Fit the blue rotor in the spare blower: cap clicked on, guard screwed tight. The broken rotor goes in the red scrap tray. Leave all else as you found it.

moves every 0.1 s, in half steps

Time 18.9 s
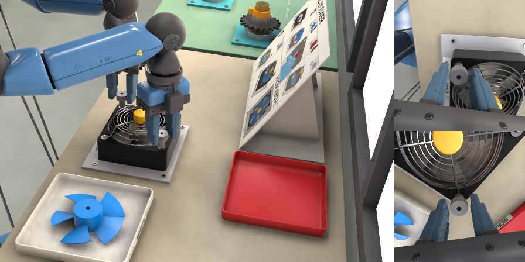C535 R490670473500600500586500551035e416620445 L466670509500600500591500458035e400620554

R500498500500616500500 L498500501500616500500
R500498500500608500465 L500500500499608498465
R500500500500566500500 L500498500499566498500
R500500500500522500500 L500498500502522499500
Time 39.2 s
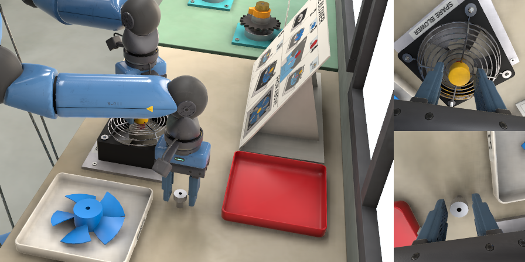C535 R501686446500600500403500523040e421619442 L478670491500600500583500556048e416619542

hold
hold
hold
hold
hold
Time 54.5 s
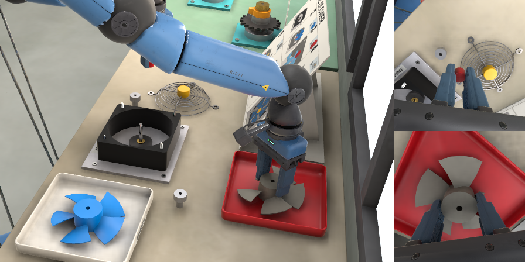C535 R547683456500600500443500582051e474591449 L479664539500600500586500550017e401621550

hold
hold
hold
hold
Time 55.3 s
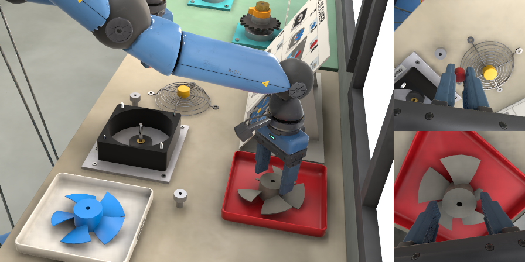C535 R547681456500600500443500582064e472594448 L479664539500600500586500550017e401621550

R489430497500506500500
R468428493500508500500
R440444484501508502500
R419460476501508502500
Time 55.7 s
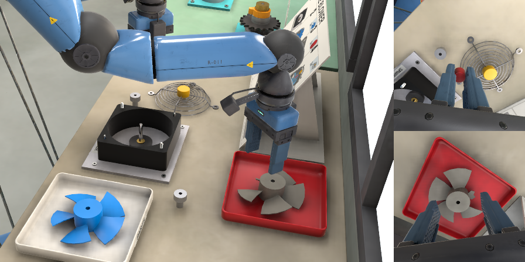C535 R538665453500600500448500585064e460604447 L479664539500600500586500550017e402621550

R401480472500508500500
R390496469498508501503
R384500468499510503500
R384500468501510502500
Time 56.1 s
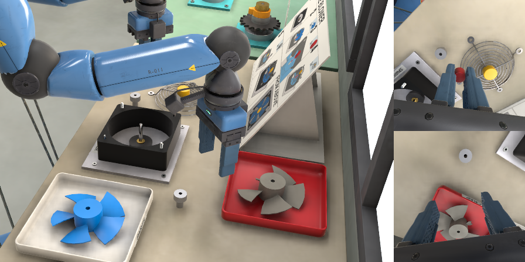C535 R513663446501600500454500589067e437616443 L479664539500600500586500550017e401621550

R385502470501508502500
R384502468499508503500
R384502468499508503500
R384502468498510501500
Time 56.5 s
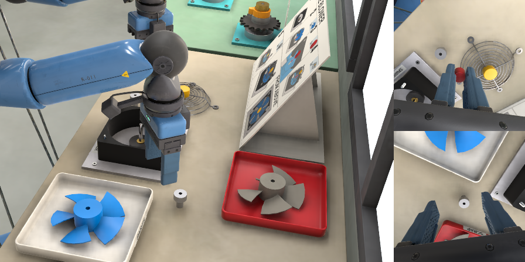C535 R488663439500600500460500592067e413621441 L479664539500600500586500550017e401621550

R384502468498510501500
R387506469501508502500
R393522472501508502500
R410538476498508501500
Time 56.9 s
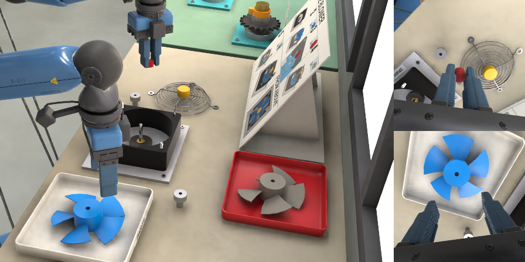C535 R463667432500600500466500594067e388619444 L479664539500600500586500550017e401621550

R444544484498510501500
R478540494500508500500
R495526499500504500500
hold
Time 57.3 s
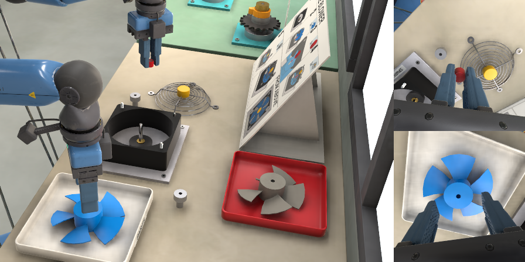C535 R458674431500600500471500596067e380617447 L479664539500600500586500550017e401621550

hold
hold
R500512500
R501526497500502500500
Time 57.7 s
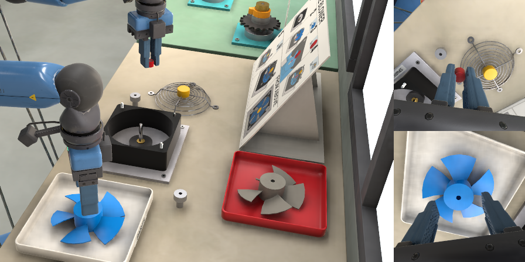C535 R458676431500600500471500596067e380617447 L479664539500600500586500550017e401621550

R501534497
R502534499
R500526500
R500518500
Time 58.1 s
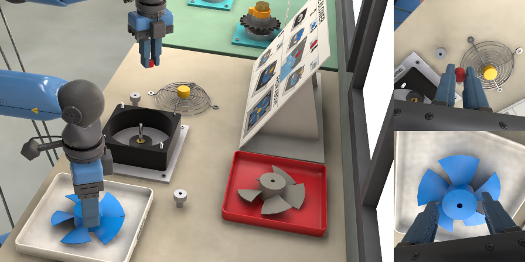C535 R459682431500600500471500596067e381617447 L479664539500600500586500550017e401621550

hold
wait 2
R498500501500500500460
R500500500500500500460
R500500500500500500460
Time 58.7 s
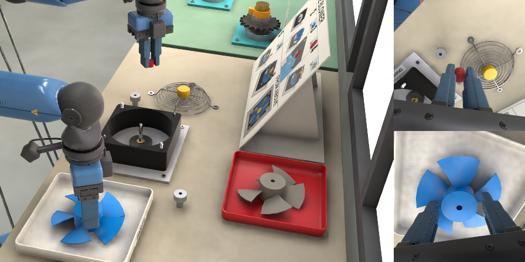C535 R459683431500600500471500596067e381617447 L479664539500600500586500550017e401621550

hold
R500500500500500500460
R500500500500500500490
R500486500500500500490
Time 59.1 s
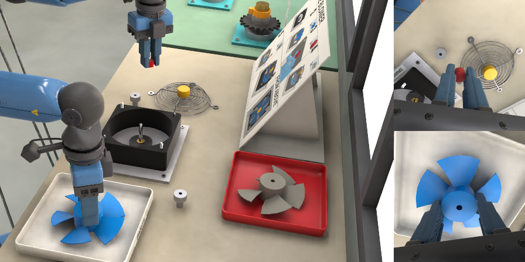C535 R459683431500600500471500596051e381617447 L479664539500600500586500550017e401621550

R500462500500500500490
R501438506
R506422518
R515428545
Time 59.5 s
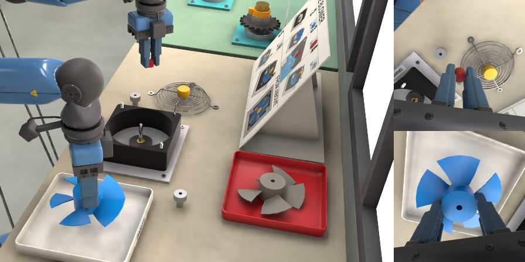C535 R459670432500600500471500596051e380617446 L479664539500600500586500550017e401621550

R527452582
R536476606501498502500
R540490616
R542498619
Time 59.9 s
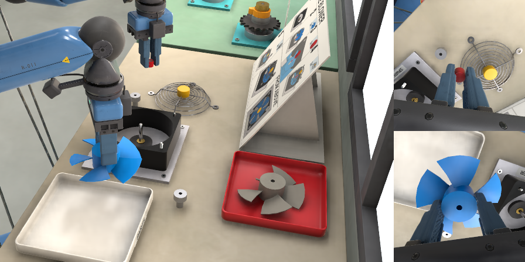C535 R466664454500600499471501596051e389619437 L479664539500600500586500550017e401621550

R540502620
R540502620502498499500
R539500619
R533500604
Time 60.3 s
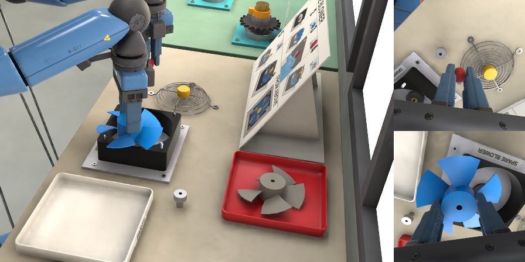C535 R474664480500600499470501595051e407621441 L479664539500600500586500550017e401621550

R525500575
R516500547
R507498519
hold
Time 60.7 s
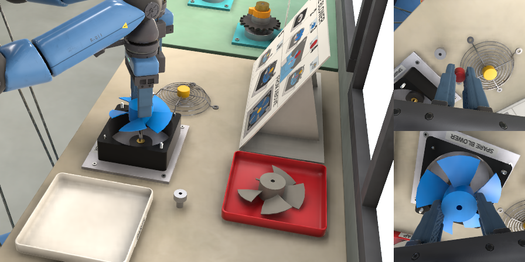C535 R478664491500600499470500595051e414621446 L479664539500600500586500550017e401621550

hold
hold
R500512500
R500522500
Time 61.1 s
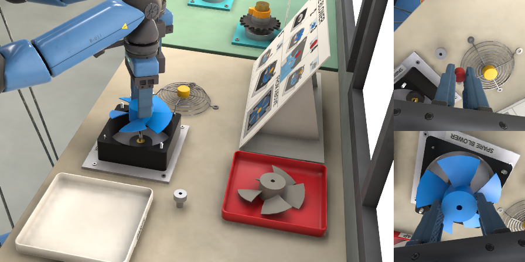C535 R478665491500600500470500595051e414621446 L479664539500600500586500550017e401621550

R499518498
R499512498
R500510500
R500508500
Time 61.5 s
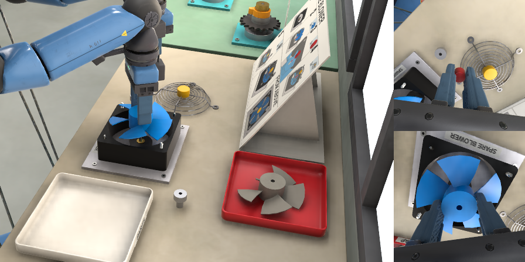C535 R478669491500600500470500595051e413621446 L479664539500600500586500550017e401621550

R500504500
hold
hold
R500516500
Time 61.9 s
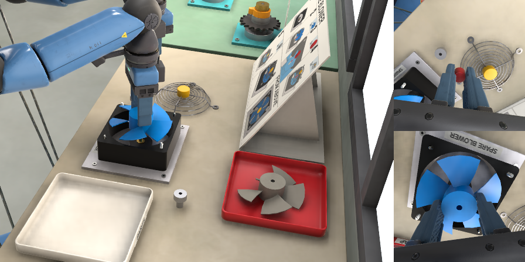C535 R478669491500600500470500595051e413621445 L479664539500600500586500550017e401621550

R500532500
R500534500
R500532500
R500526500
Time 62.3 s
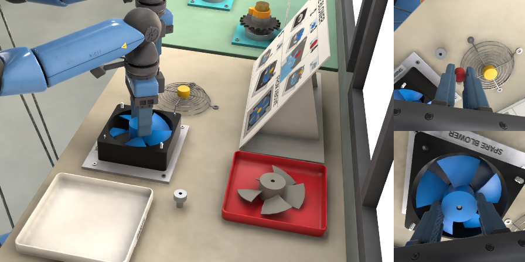C535 R478677491500600500470500595051e413621445 L479664539500600500586500550017e401621550

R500516500
R500508500
hold
hold
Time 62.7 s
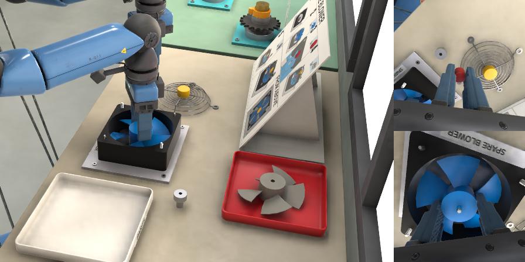C535 R478679491500600500470500595051e412621445 L479664539500600500586500550017e401621550

R500502500500498500513
hold
hold
hold
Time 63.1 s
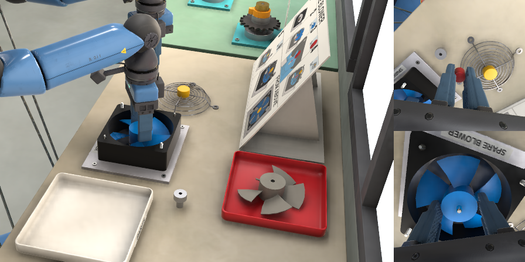C535 R478679491500600500469500595063e412621445 L479664539500600500586500550017e401621550

hold
hold
R497488499
R498470501
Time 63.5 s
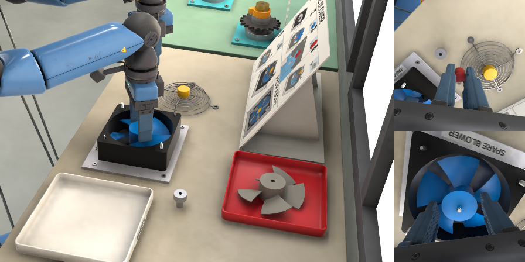C535 R478677491500600500469500595064e412621445 L479664539500600500586500550017e401621550

R503452494500494500497
R511436482500480500500
R521440457500472500500 L500500488500498500500
R537460428498470501496 L499500470
